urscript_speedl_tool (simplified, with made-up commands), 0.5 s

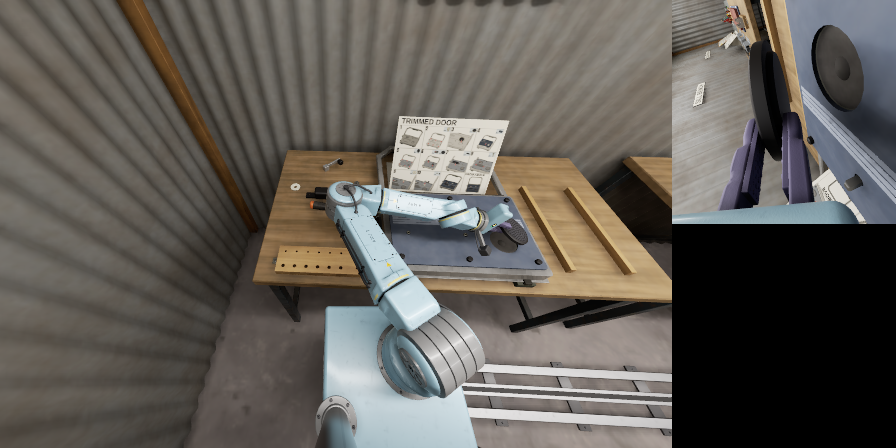R 526 595 397, 94 35 -4, -35 94 0, 15. Base. Head 0 55. Camera 744, 0 82 57, 100 0 0

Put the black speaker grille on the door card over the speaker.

speedl(in_tool([0.001, 0.014, 0.013, 0.00, 0.00, 0.00]), a=5)
rq_move(255)
set_base([0.000, 0.000, 0.000])
set_head([0.00, 0.00])
